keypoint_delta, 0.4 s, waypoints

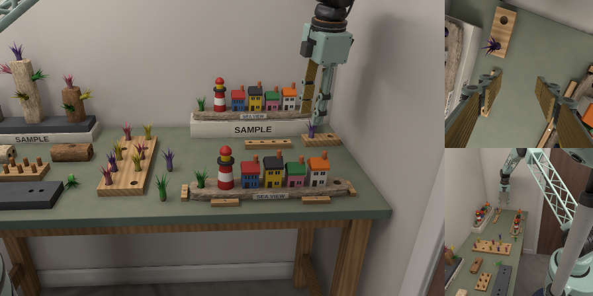R 260 393 982, -4 99 9, 25 10 -96, 64. Base. Camera 544, 0 46 89, 100 1 0

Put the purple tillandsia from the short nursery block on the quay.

R527519567492492513503503518 B500500500
